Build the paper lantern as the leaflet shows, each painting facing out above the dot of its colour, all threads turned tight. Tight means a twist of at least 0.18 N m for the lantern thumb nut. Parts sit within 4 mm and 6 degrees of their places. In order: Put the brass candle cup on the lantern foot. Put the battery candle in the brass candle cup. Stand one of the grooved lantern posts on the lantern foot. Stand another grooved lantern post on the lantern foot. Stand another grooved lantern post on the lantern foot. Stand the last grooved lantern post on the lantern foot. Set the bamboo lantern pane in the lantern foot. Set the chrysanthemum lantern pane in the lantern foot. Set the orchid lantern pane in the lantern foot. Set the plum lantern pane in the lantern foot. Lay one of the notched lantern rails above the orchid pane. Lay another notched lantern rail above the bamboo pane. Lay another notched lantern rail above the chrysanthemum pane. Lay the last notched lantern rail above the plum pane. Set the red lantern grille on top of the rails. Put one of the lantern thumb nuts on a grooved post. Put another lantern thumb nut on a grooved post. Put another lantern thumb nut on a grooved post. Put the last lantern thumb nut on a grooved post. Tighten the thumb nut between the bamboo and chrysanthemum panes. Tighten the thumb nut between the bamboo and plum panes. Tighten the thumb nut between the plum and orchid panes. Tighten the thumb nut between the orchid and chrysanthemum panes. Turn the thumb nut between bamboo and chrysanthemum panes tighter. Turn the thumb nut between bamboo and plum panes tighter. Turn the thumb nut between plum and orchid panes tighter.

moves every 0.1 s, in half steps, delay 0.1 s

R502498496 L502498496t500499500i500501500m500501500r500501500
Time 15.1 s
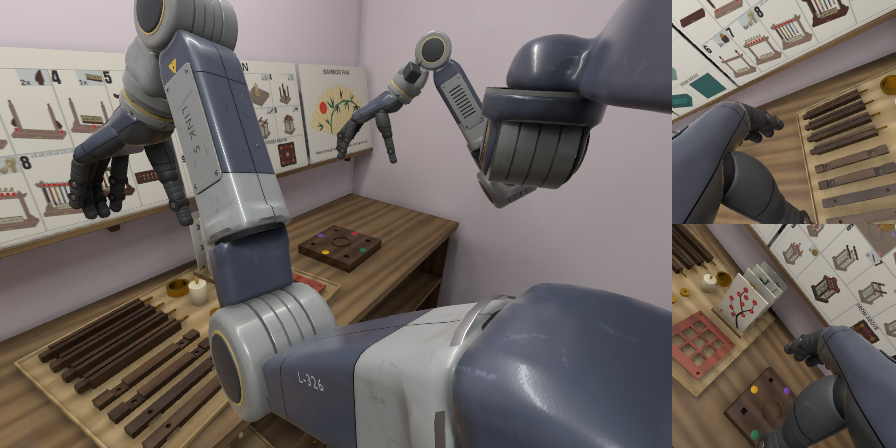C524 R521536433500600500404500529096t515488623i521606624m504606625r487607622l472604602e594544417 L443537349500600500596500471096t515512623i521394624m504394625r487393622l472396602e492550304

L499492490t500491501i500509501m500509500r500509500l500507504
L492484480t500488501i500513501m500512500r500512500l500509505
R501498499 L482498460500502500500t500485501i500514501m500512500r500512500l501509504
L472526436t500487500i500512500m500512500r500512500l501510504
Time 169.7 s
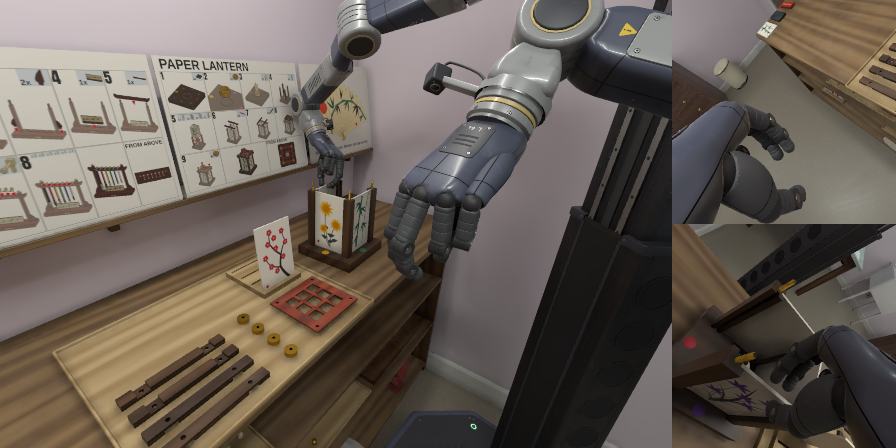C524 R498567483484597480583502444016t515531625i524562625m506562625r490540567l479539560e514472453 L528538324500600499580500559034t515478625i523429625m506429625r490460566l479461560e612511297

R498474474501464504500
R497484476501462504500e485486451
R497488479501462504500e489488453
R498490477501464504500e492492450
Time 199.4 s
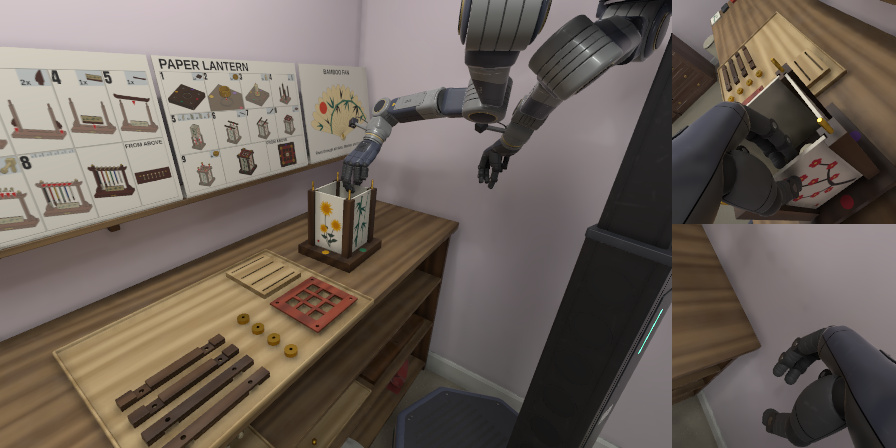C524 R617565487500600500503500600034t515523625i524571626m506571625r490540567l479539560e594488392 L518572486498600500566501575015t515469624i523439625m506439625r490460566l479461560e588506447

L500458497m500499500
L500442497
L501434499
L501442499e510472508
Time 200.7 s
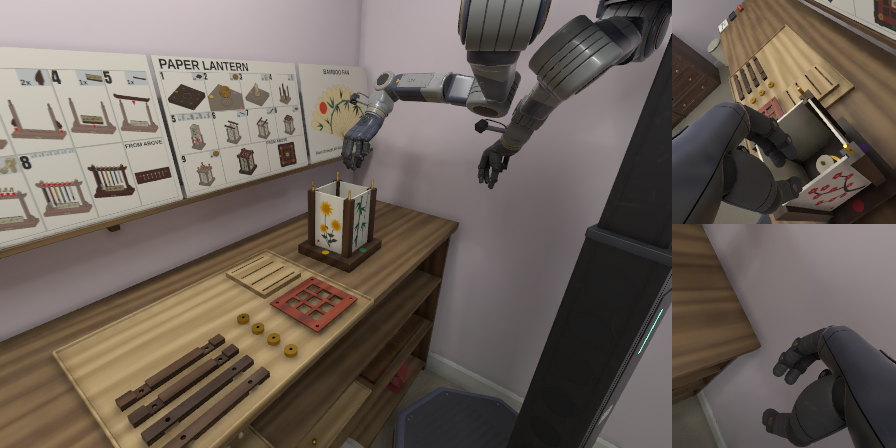C524 R618565487500600500503500600034t515523625i524571626m506571625r490540567l479539560e594488392 L518555486498600500566502575016t515469625i524438625m506437625r490460566l479461560e590504447

Le472544485
Le471542486
Le468540486
Le465536486
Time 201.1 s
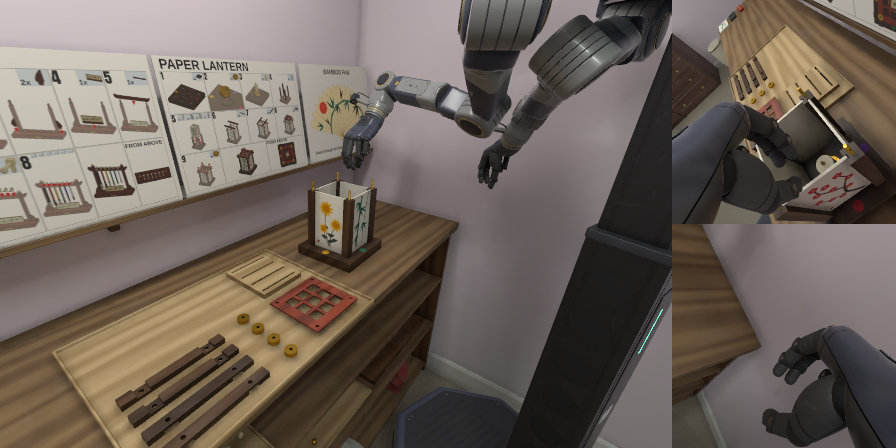C524 R617565487500600500503500600034t515523625i524571626m506571625r490540567l479539560e594488392 L518555486498600500566502575016t515469625i524438625m506437625r490460566l479461560e584514444

Le464532487
Le471524489
hold
hold
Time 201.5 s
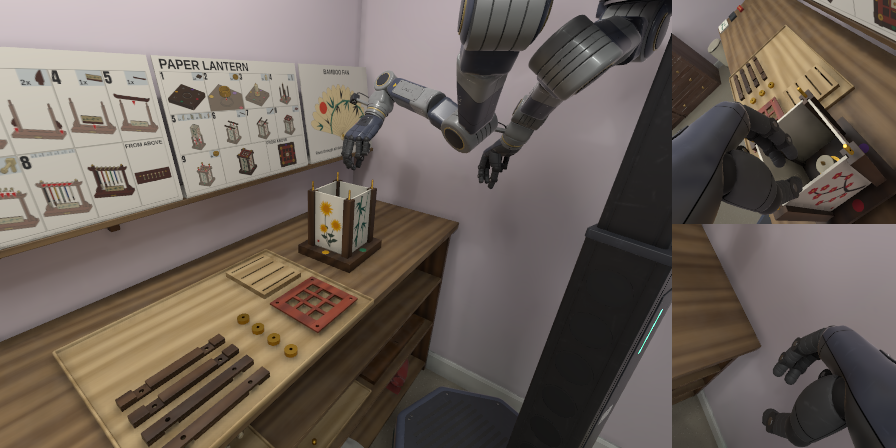C524 R617565487500600500503500600034t515523625i524571626m506571625r490540567l479539560e594488392 L518555486498600499566502575016t515469625i524438625m506437625r490460566l479461560e577521441

L500496494
L492488483500504500500t500506499i500494500m500494500e509502495
L480484467500510500500e517506489
L464494443500520500500t500505500e525518474
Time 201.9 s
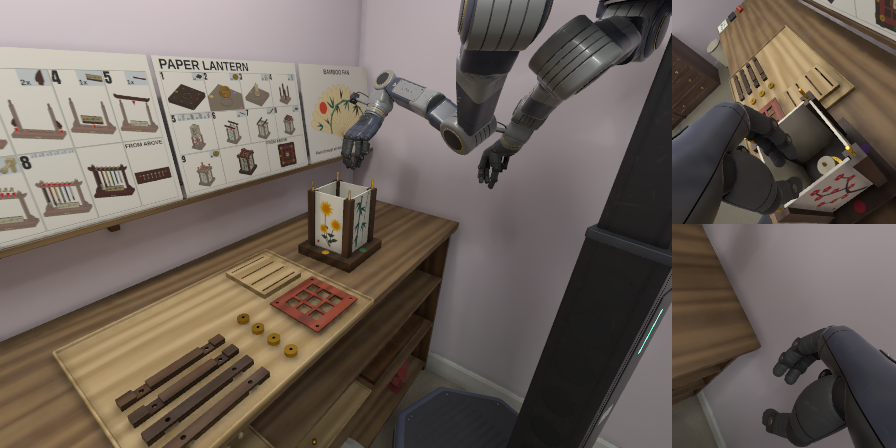C524 R617565487500600500503500600034t515523625i524571626m506571625r490540567l479539560e594488392 L517554484498600500567501574019t515470625i524436625m506436625r490460566l479461560e578521440

L453510421500526500500m500498500e518538454
L447518413500528500500e503552443
L447520413500528500500
L446520414499528501500
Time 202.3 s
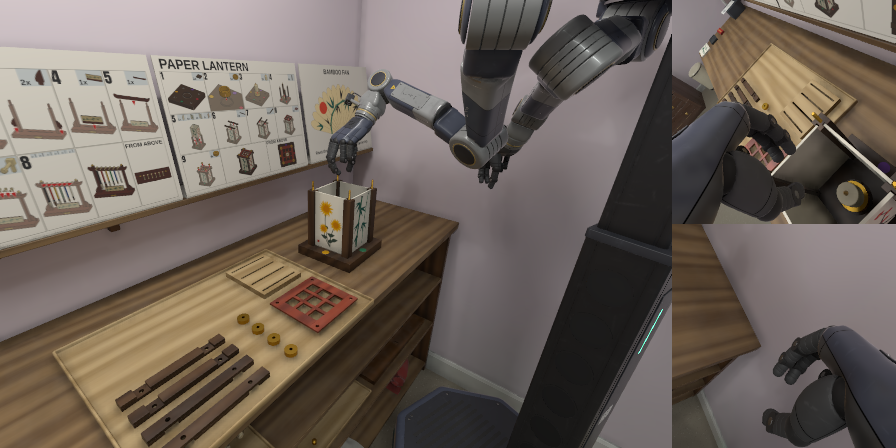C524 R618565487500600500503500600034t515523625i524571626m506571625r490540567l479539560e594488392 L507555469499600500579501561028t515475625i524432625m506431625r490460566l479461560e581529431

L447520416499528501500
L447520416500528500500
L447520416500528500500
L447518413500528500500
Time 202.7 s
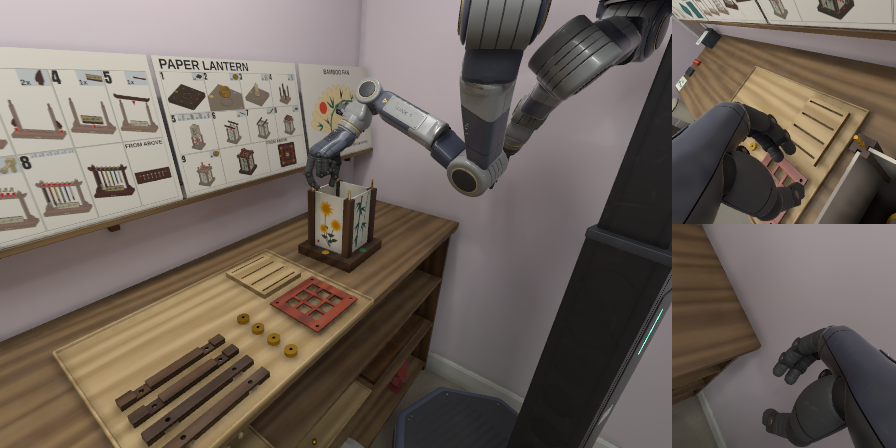C524 R617565487500600500503500600034t515523625i524571626m506571625r490540567l479539560e594488392 L495560451499600500591501542029t515475625i524432625m506431625r490460566l479461560e577539416

L449518414500528500500
L449520414500528500500
L449522414500528500500
L448526417500526500500
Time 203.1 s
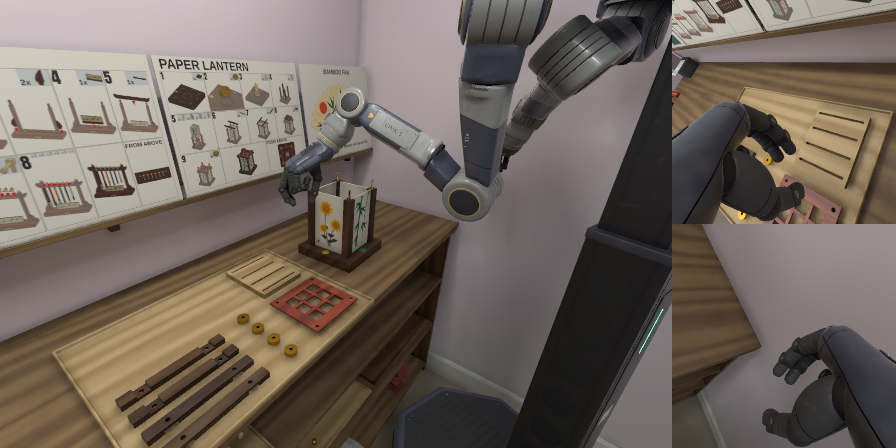C524 R617565487500600500503500600034t515523625i524571626m506571625r490540567l479539560e594488392 L483564432500600500598500522029t515475625i524432625m506431625r490460566l479461560e570546400

L450528419501526501500
L451532420501528501500
L451534420500528500500
L453536421500526500500
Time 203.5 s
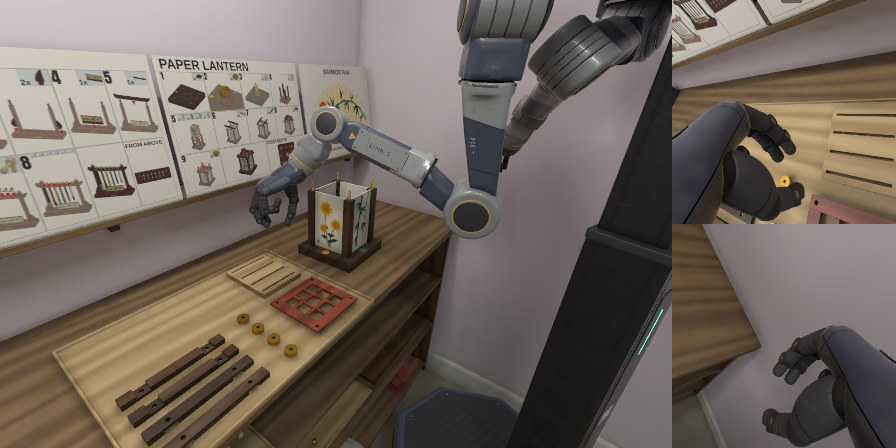C524 R617565487500600500503500600034t515523625i524571626m506571625r490540567l479539560e594488392 L471571414500600501600500501029t515475625i524432625m506431625r490460566l479461560e566548388

L454536426500524500500
L454536426499524501500
L452534424499526501500
L451536423499528501500
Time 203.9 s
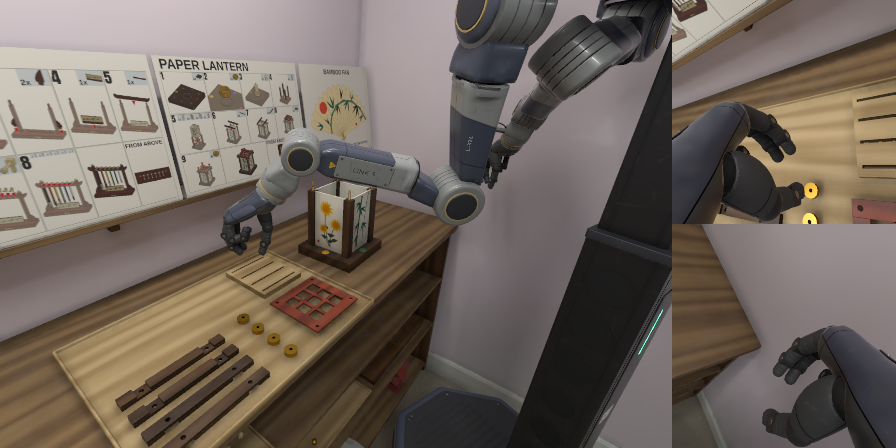C524 R617565487500600500503500600034t515523625i524571626m506571625r490540567l479539560e594488392 L461579397501600500598499482029t515475625i524432625m506431625r490460566l479461560e559546402

L451536420501528501500
L451536420501526501500
L451536420499526501500
L453536419497526503500
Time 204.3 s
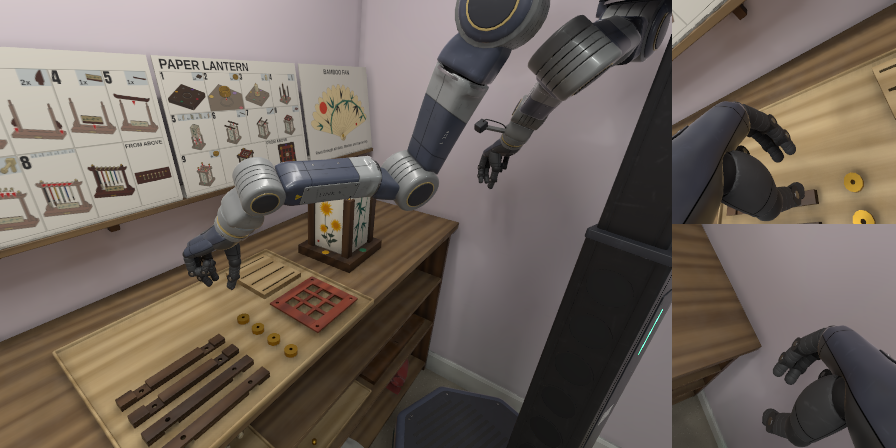C524 R617565487500600500503500600034t515523625i524571626m506571625r490540567l479539560e594488392 L449588381501600501593500462029t515475625i524432625m506431625r490460566l479461560e537541406

L453536419499526501500
L457540423499524501500
L462546432499522501500
L476546456499514501500
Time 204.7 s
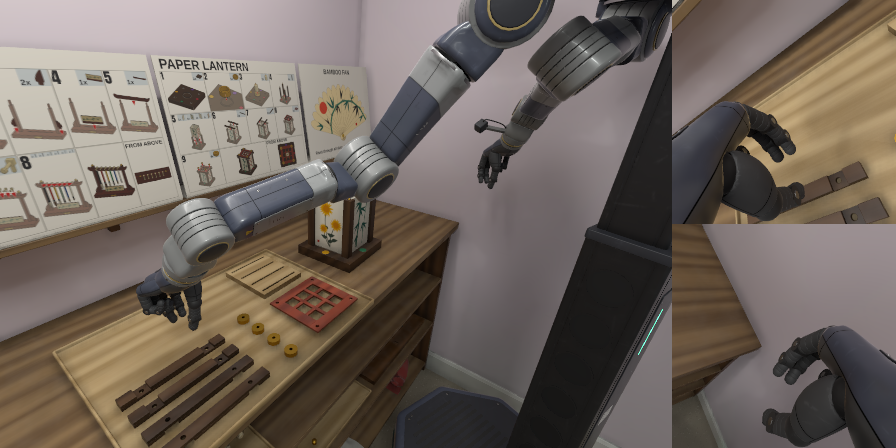C524 R617565487500600500503500600034t515523625i524571626m506571625r490540567l479539560e594488392 L438597364501600501583500445029t515475625i524432625m506431625r490460566l479461560e516533393

L492542483
L503528497
L504508502
hold
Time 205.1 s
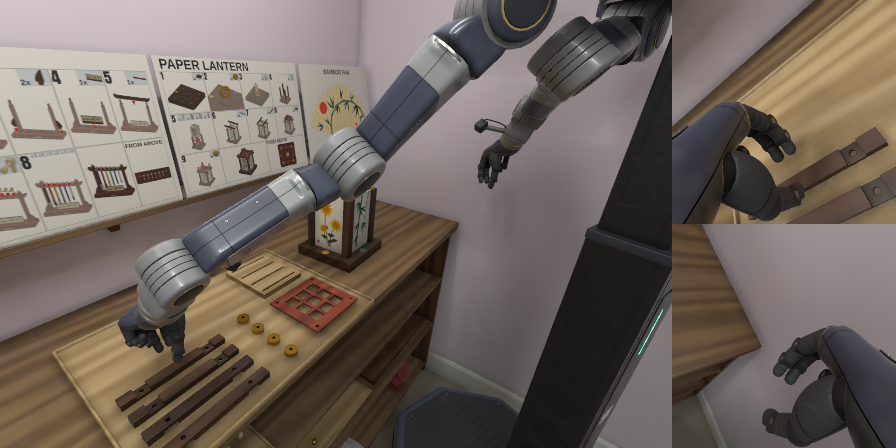C524 R617565486500600500503500600034t515523625i524571626m506571625r490540567l479539560e594489392 L434606357501600500580499439029t515475625i524432625m506431625r490460566l479461560e510529382

hold
hold
hold
hold
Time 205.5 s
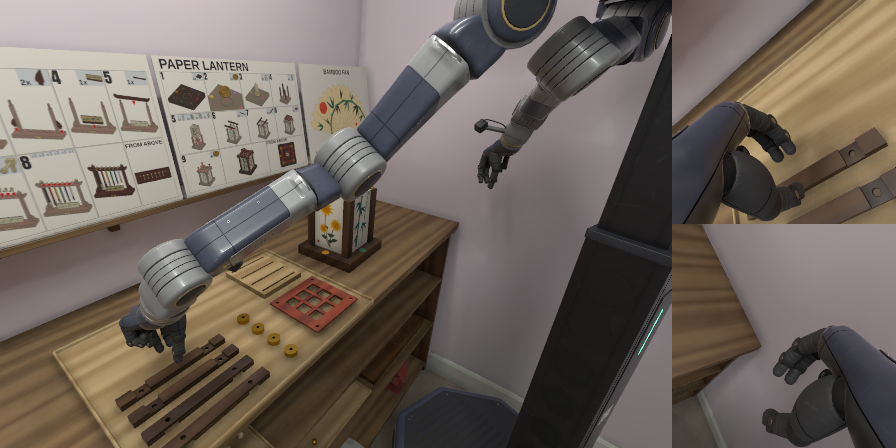C524 R617565487500600500503500600034t515523625i524571626m506571625r490540567l479539560e594488392 L434606358500600500580500440029t515475625i524432625m506431625r490460566l479461560e510529383

hold
L504498502
hold
hold
hold
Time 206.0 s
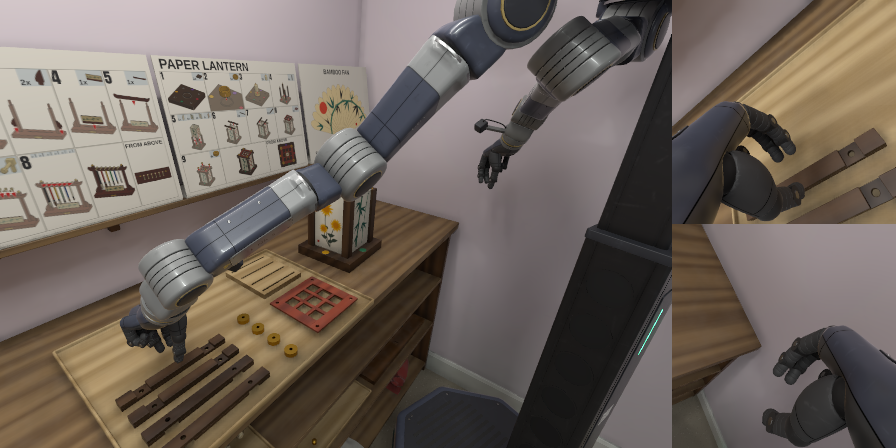C524 R617565487500600500503500600034t515523625i524571626m506571625r490540567l479539560e594488392 L435606358500600500580500440029t515475625i524432625m506431625r490460566l479461560e510529383

L503510497501502501500
L504522499
L504526499
L501526499
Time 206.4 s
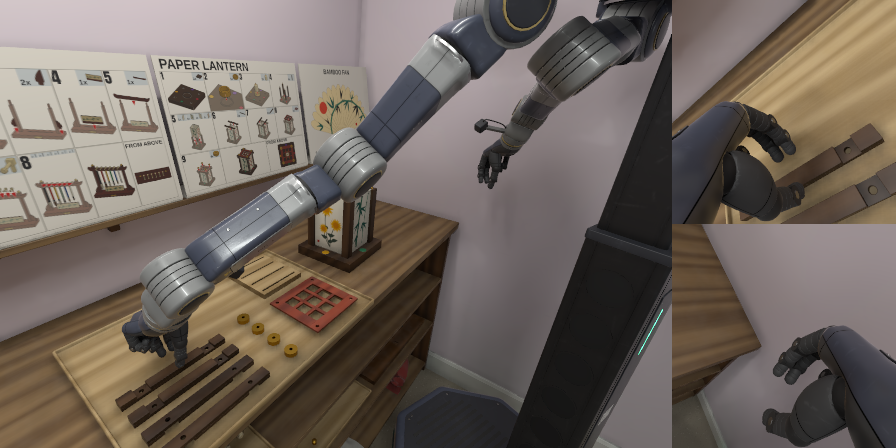C524 R617565487500600500503500600034t515523625i524571626m506571625r490540567l479539560e594488392 L435609358500600500579500439029t515475625i524432625m506431625r490460566l479461560e510529381

L501522499
L503514500
L503506500
L503500500
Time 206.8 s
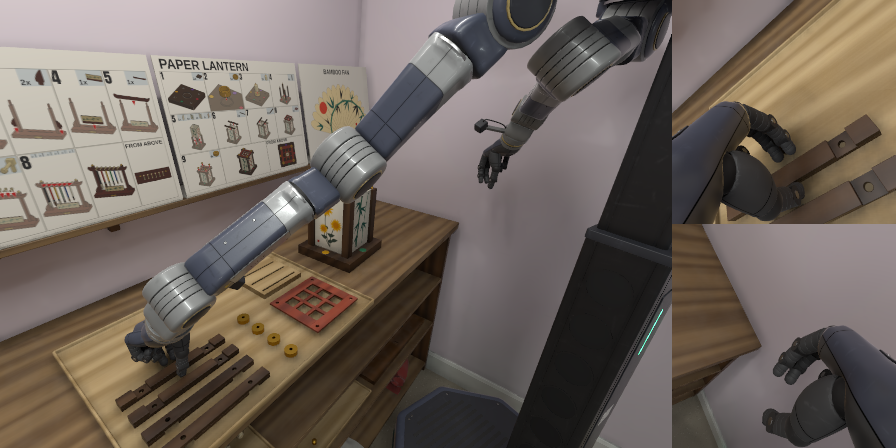C524 R617565487500600500503500600034t515523625i524571626m506571625r490540567l479539560e594488392 L435614358500600500579500439029t515475625i524432625m506431625r490460566l479461560e509528377

hold
hold
Lt500494500i500504500m500505500
hold
Lt500494500i500504500m500505500
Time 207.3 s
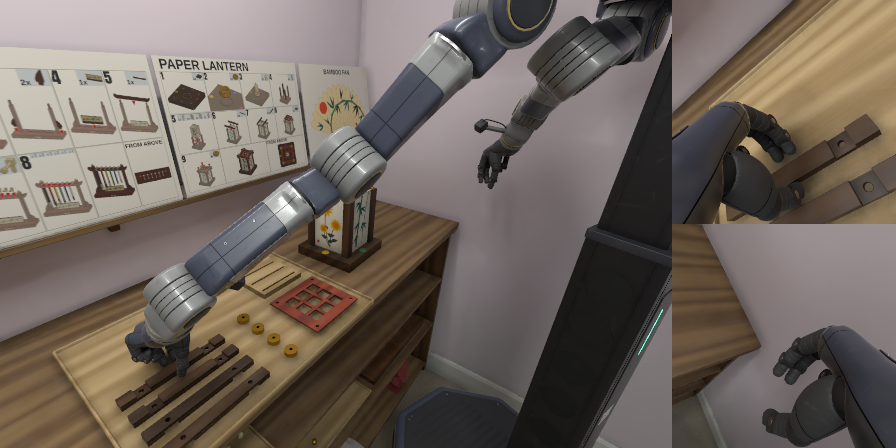C524 R617565487500600500503500600034t515523625i524571626m506571625r490540567l479539560e594488392 L435614358500600500579500439026t515474625i524432625m506432625r490460566l479461560e509528377

Lt500501500i500504500m500505500
Li500504500m500505500
Li500505500m500499500
Li500505500m500498500
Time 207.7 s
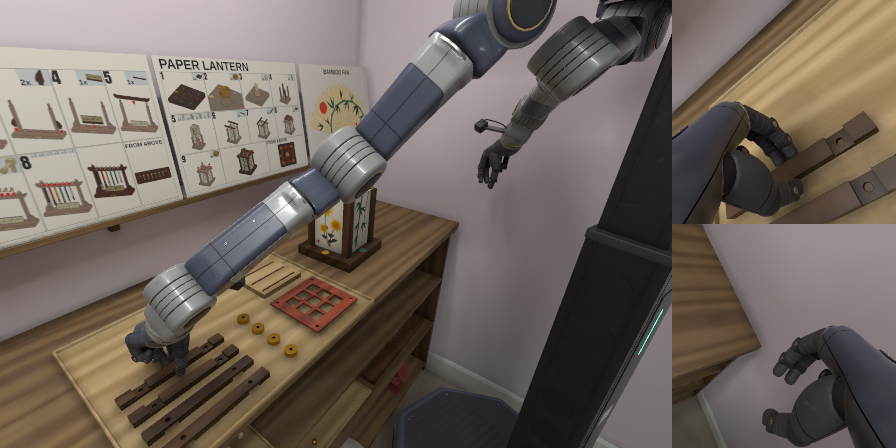C524 R617565487500600500503500600034t515523625i524571626m506571625r490540567l479539560e594488392 L435614358500600500579500439019t515472625i524438625m506439626r490460566l479461560e509528377

Lt500497500i499500500m500501500
Lt501491498i499501499m500505499r500500499l500500499
Lt501487497i499503499m500507498r500500497l501500497
L503484500t501489497i499505498
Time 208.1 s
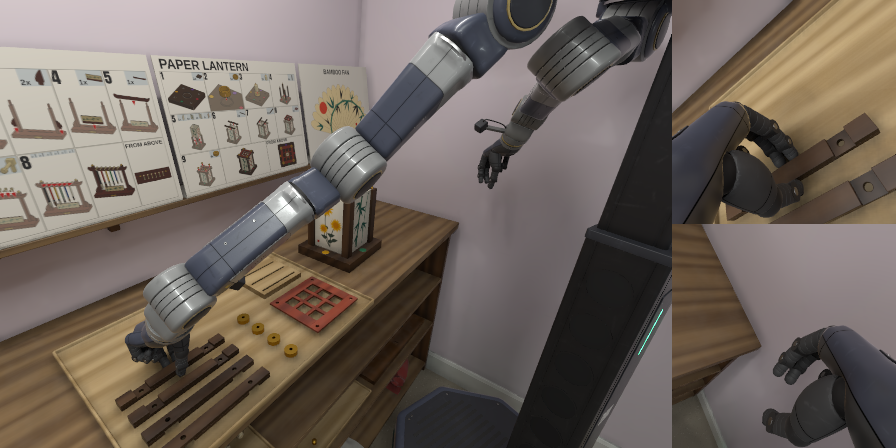C524 R617565487500600500503500600034t515523625i524571626m506571625r490540567l479539560e594488392 L435614358500600500579500439017t515471625i524439625m506439625r490460565l479461559e509528377

L503456500i499506498r500500497l501499497e500502533
L509434513r500500497l501500497
L522422536l500500498
L533424559r500500497l500500498
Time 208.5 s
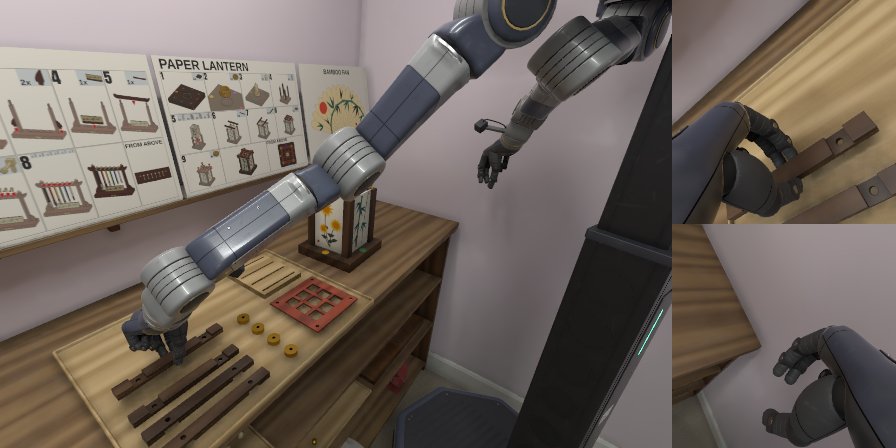C524 R617565486500600500503500600034t515523625i524571626m506571625r490540567l479539560e594488392 L435606359500600500579500439016t515470624i523439625m506439625r490460561l479460556e511529384

L539432575
L545442581r500499497l500499498
L544444584
L544446584501498499500
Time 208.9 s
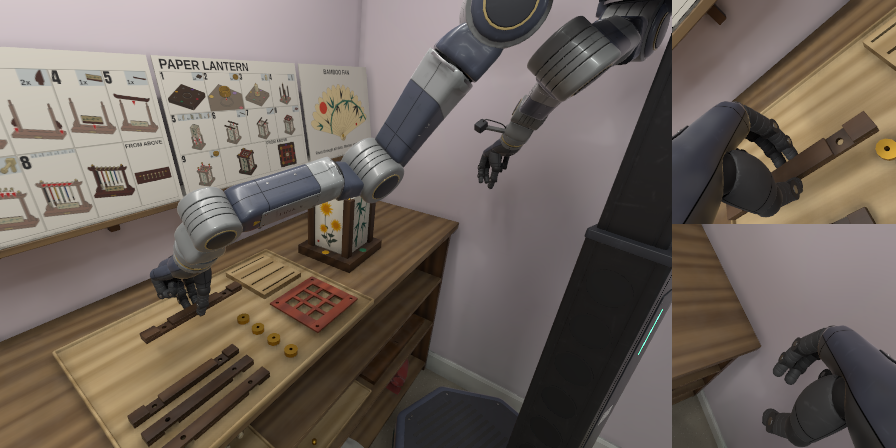C524 R617565487500600500503500600034t515523625i524571626m506571625r490540567l479539560e594488392 L443591374499600500579500439016t515470624i523439625m506439625r491460558l479460553e523536400

L544446584r499499499l500499499e568520536
L546446586e565516527
L544446584e563514516
L544448584t500491498r500499499l500499499e558514507
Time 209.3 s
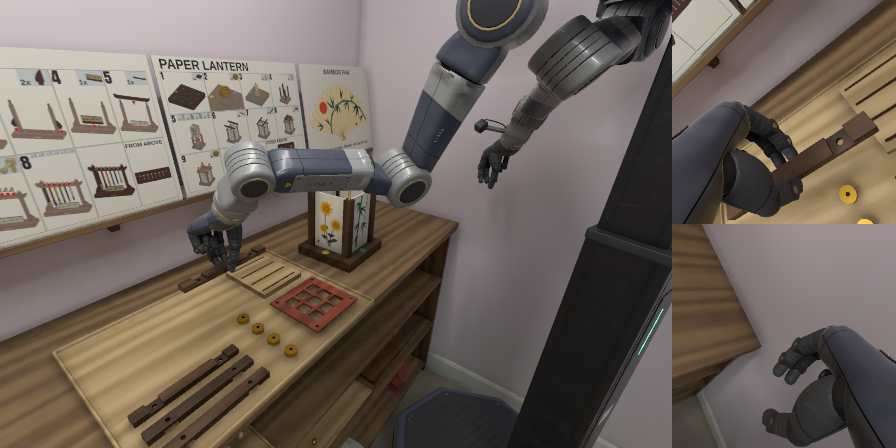C524 R617565487500600500503500600034t515523625i524571626m506571625r490540567l479539560e594488392 L452579392499600500580500440016t515470624i523439625m506439625r490458557l478459552e539541407

L544446584e552512504
L546448583500498500500e547508501
L546452586e543506496
L547458587
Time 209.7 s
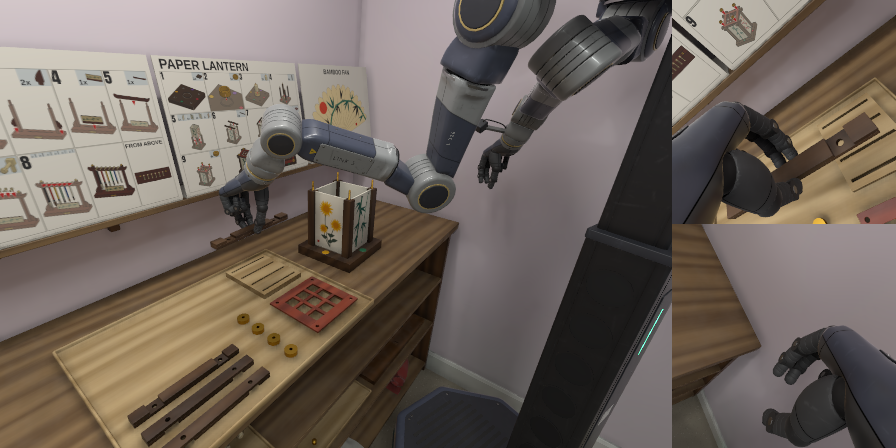C524 R617565487500600500503500600034t515523625i524571626m506571625r490540567l479539560e594488392 L462568411499600500580500440016t514470625i523440625m506439625r490458556l478458551e551544408

L547466590
L548472591
L550478593501498499500
L551482594t501490497i500504499r500499500
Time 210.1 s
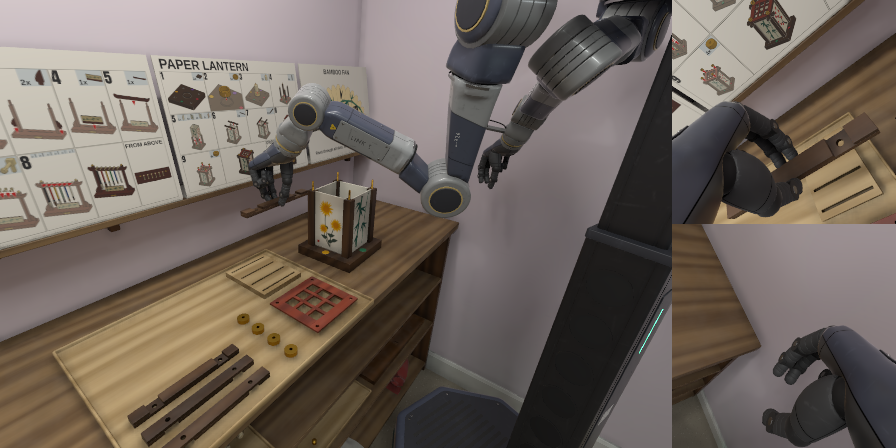C524 R617565487500600500503500600034t515523625i524571626m506571625r490540567l479539560e594488392 L472560430499600500580500441016t514470625i523440625m506439625r490458556l478458551e559545405

L550484596
L550484596e519492523
L551484594
L551484594
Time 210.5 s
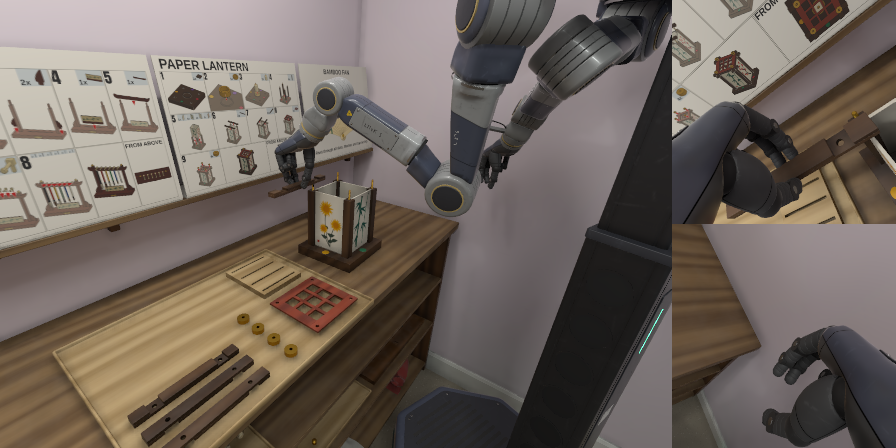C524 R617565487500600500503500600034t515523625i524571626m506571625r490540567l479539560e594488392 L482557451500600500581500442016t515470624i524439625m506439625r490457556l478458551e563545407

L550484593500498500500
L548486591
L547492590
L538506568
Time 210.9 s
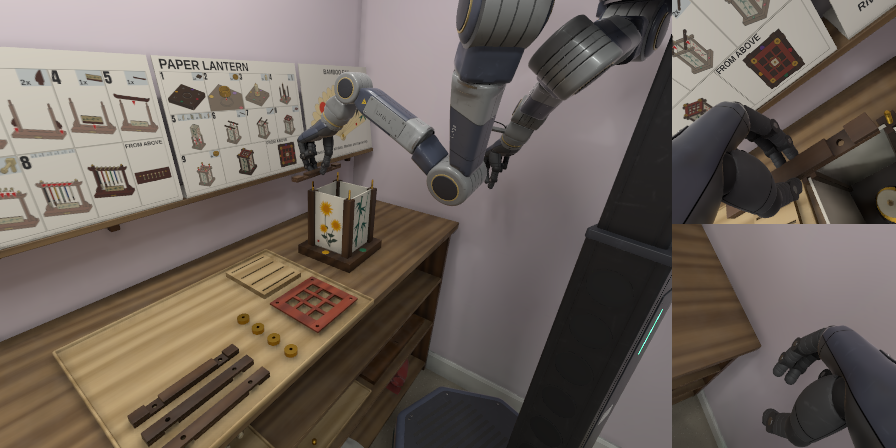C524 R617565487500600500503500600034t515523625i524571626m506571625r490540567l479539560e594488392 L493554472500600500582500442016t515470624i524439625m506439625r490457556l478458551e566542415

L522526536
L508528512
L503514500
L501502499
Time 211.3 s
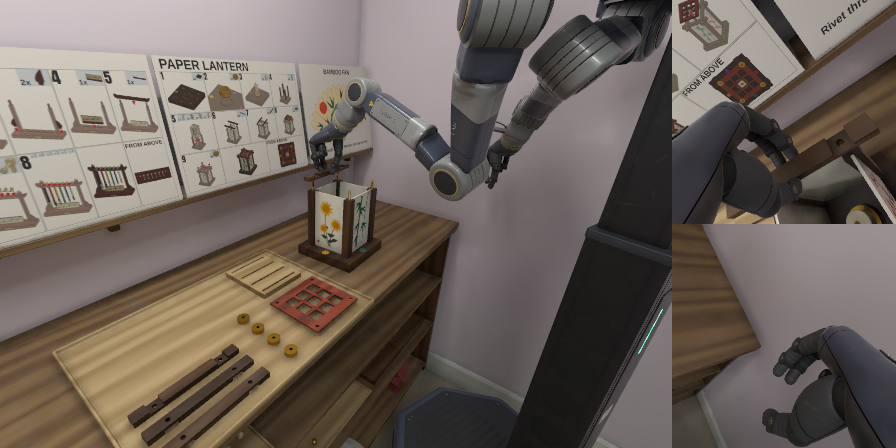C524 R617565487500600500503500600034t515523625i524571626m506571625r490540567l479539560e594488392 L498558482500600500582500442016t515470624i524439625m506439625r490457556l478458551e568541416

hold
hold
L497500500500498503500
L493500501500498506500
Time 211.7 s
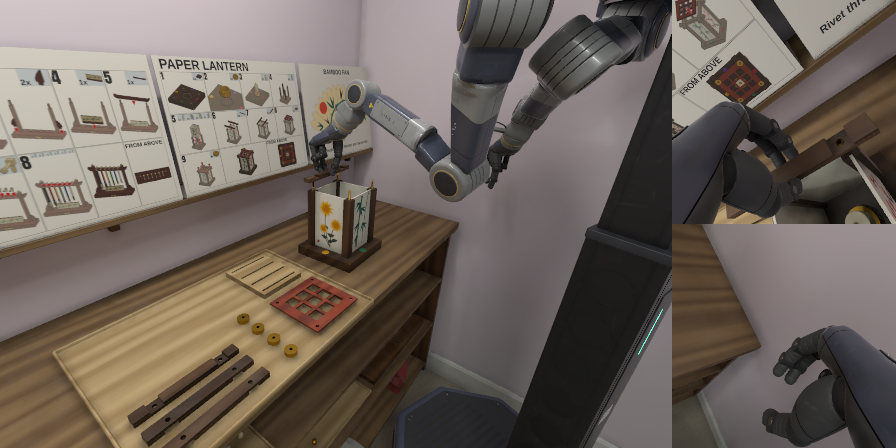C524 R617565487500600500503500600034t515523625i524571626m506571625r490540567l479539560e594488392 L498559482500600500582500442016t515470624i524439625m506439625r490457556l478458551e568541416

L496502501501498504500
L500504500
L501510499
L503512497
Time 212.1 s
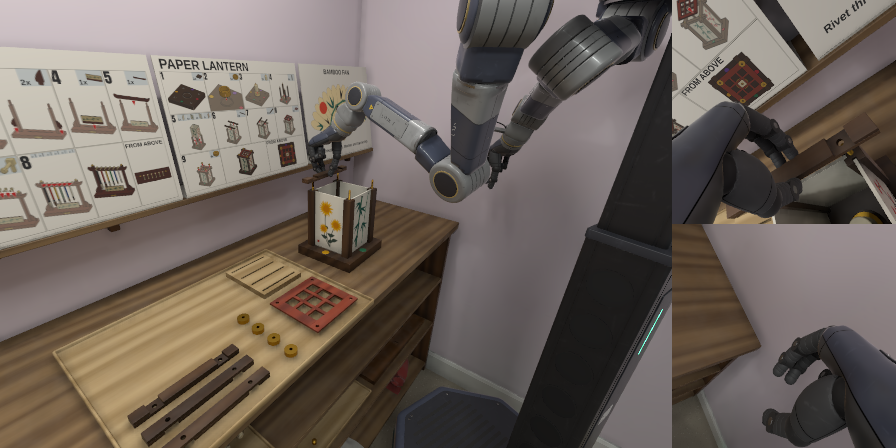C524 R617565487500600500503500600034t515523625i524571626m506571625r490540567l479539560e594488392 L497560483497600501582502443016t515470624i524439625m506439625r490457556l478458551e568541415

L503508497
hold
hold
hold
L503502500
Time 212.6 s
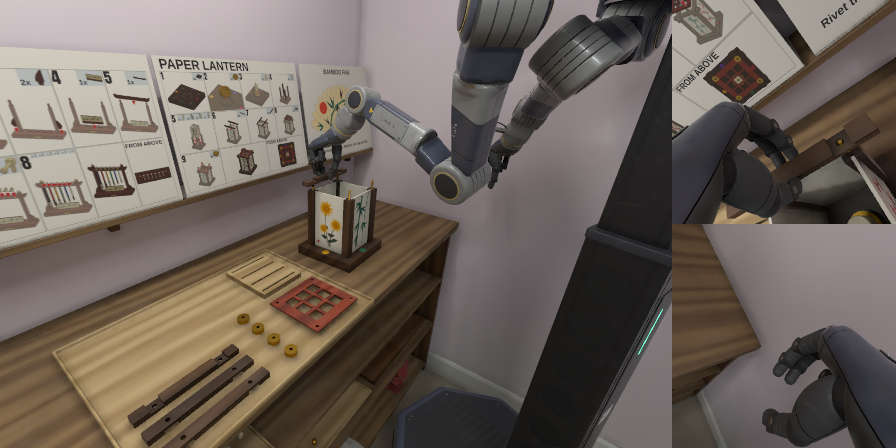C524 R617565487500600500503500600034t515523625i524571626m506571625r490540567l479539560e594488392 L497561483497600500582502443016t515470624i524439625m506439625r490457556l478458551e568542414

L503506500t502491498m499506498
L501512499
L501516499
L501514499
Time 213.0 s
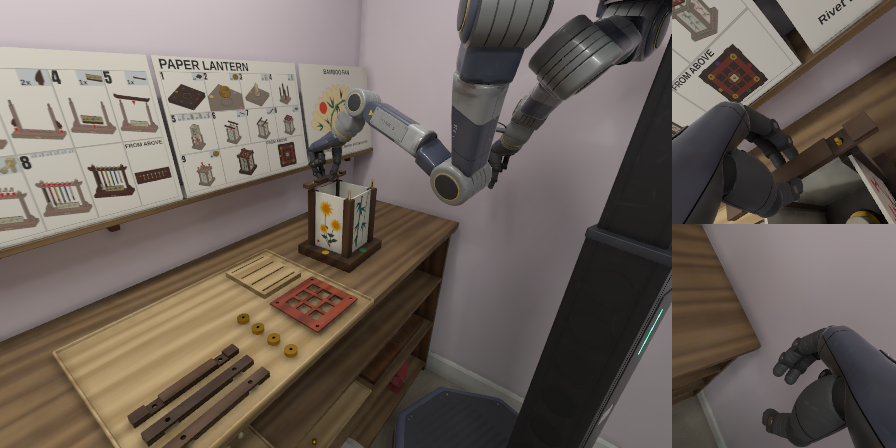C524 R617565487500600500503500600034t515523625i524571626m506571625r490540567l479539560e594488392 L497564483497600500582502443016t515470624i524439625m506440625r490457556l478458551e568542413

L501510499
L501508499
L501506499
hold
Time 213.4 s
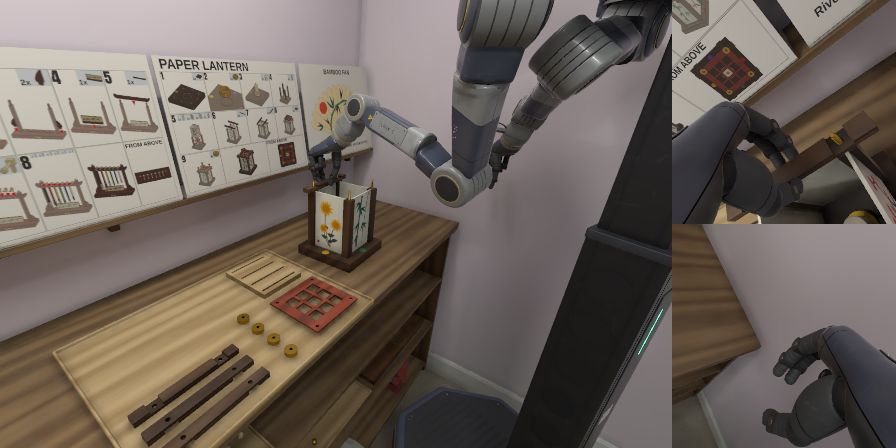C524 R617565487500600500503500600034t515523625i524571626m506571625r490540567l479539560e594488392 L497566483497600500582502443016t515471624i524439625m506440625r490457556l478458551e568543412

hold
Lt500493498i499503499m500504498
Lt500498500i500501500m500501500
Lt500501500i500499500m500499500
Lt500502500i500498500m500498500
Lt500503500i500496500m500497500
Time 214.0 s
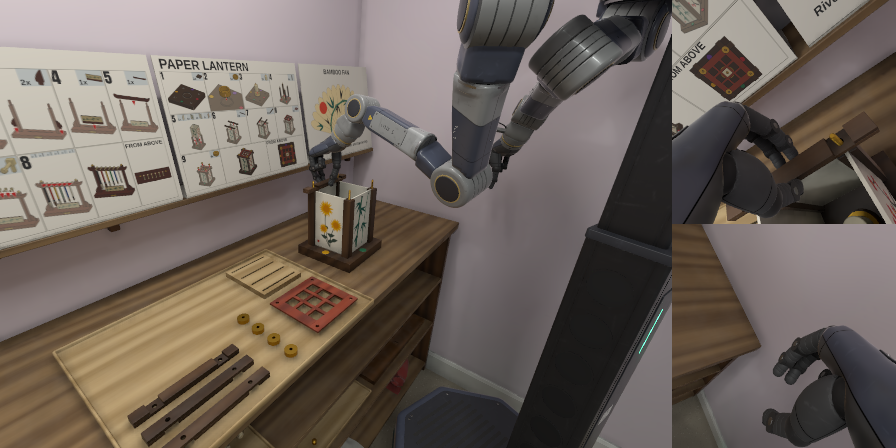C524 R617565487500600500503500600034t515523625i524571626m506571625r490540567l479539560e594488392 L497566483497600501582502443018t515472625i524439625m506439626r490457556l478458551e568543412

Lt500504500i500495500m500496500
Li500494500m500493500r500502503l501502502
Lr500503504l500501503
Lr500501505l501502505
